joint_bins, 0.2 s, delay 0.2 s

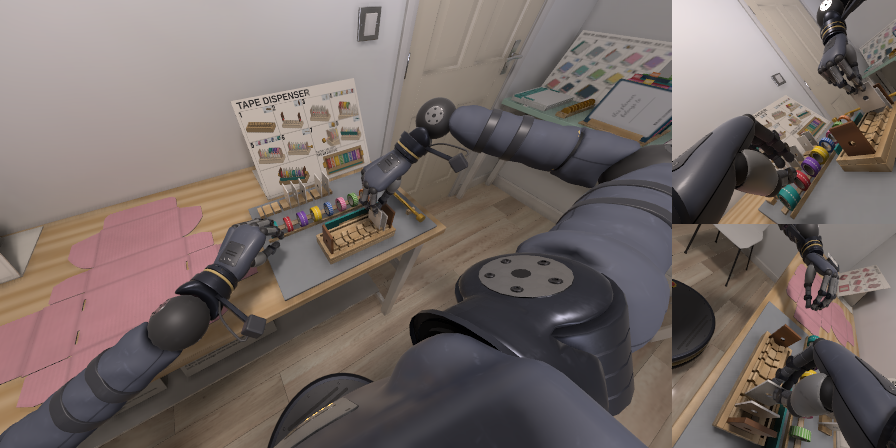R joints 50 93 -48 115 122 -69 -65, 388 -353 126, 9 -3 -100, 16 99 -1, 0, tips 14 41 124, 24 53 125, 6 55 125, -10 42 56, -22 42 51. L joints 45 30 -70 127 3 -38 50, 436 -105 119, 40 -59 -70, -41 57 -71, 5, tips 15 -36 125, 21 -57 125, 4 -57 126, -13 -58 122, -28 -59 109. Torso joints 605. Base. Head -34 49. Camera 115 -44 514, 55 -37 -75, -57 -83 0

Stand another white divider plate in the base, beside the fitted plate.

127 128 127 128 128 130 126 0 128 128 128 128 128 128 128 128 128 128 128 128 128 128 128 128 128 128 128 128 128 128 13 128 128 128 128 128 128 128 128 128 128 128 128 128 128 128 128 128 128 128 128 128
